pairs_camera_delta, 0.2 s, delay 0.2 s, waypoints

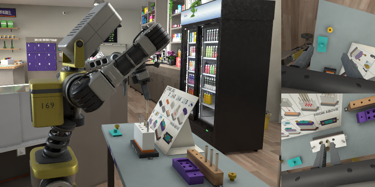R 30 15 1267, 28 94 21, 24 15 -96, 11. L -134 2 1583, -1 99 16, 97 -3 24, 72. Base. Camera 479, 1 -99 -16

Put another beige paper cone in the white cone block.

R: position x=-36 y=+24 z=+38 rotation rx=-0.2 ry=-0.5 rz=+0.0 grip=-1 | L: position x=+0 y=+0 z=-1 rotation rx=+0.1 ry=-0.5 rz=-0.1 | base forward=+0 left=+0 turn_left=+0.0
